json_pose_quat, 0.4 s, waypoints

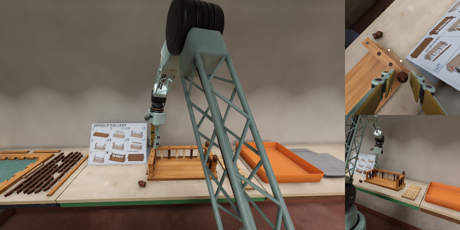R 775 48 1005, -4 15 -99, 97 26 0, 46. Base. Head -21 20. Camera 67 177 1482, 88 -34 -34, -36 -93 0
{"arm": {"position": [0.775, 0.048, 1.005], "rotation": [0.062, -0.608, -0.790, -0.046], "gripper": 0.046}, "base": [0.000, 0.000, 0.000], "head": [-0.366, 0.349]}

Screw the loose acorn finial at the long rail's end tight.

{"arm": {"position": [0.776, 0.051, 1.004], "rotation": [0.004, -0.569, -0.823, -0.002]}}
